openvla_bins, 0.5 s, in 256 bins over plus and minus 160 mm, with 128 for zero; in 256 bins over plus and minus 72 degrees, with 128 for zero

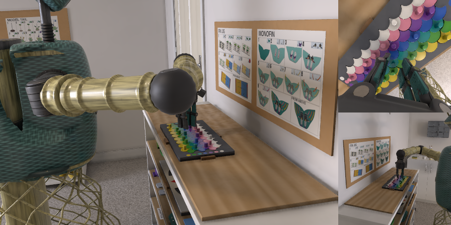R 71 40 1382, 5 97 26, -75 21 -62, 32. Base. Camera 479, -5 -97 -26

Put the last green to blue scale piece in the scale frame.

111 56 105 128 128 128 254 128 128 128
